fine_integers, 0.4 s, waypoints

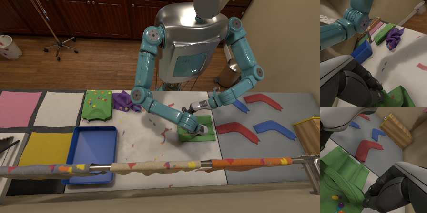R 549 -102 131, -2 -4 -100, 36 93 -4, 0, tips 16 36 126, 21 50 126, 8 49 124. L 418 -77 135, -2 -18 -98, 12 98 -18, 0, tips 15 -36 125, 22 -50 126, 5 -49 126. Base. Camera 687 -425 905, -41 20 -89, 29 95 9
54874,-10192,13053,-5700,-30784,627,0,1643,3598,12564,2104,5028,12562,794,4917,12449,41814,-7712,13523,-1862,-31140,2790,0,1518,-3582,12483,2175,-4986,12553,486,-4922,12571,0,0,0

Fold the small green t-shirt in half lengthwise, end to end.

54812,-10481,13067,-5704,-30791,567,0,2016,7526,10573,1861,2691,11366,530,3912,11894,41716,-7989,13531,-1867,-31153,2732,7,1969,-7198,10696,1775,-2531,11291,501,-3671,11848,-122,-210,1
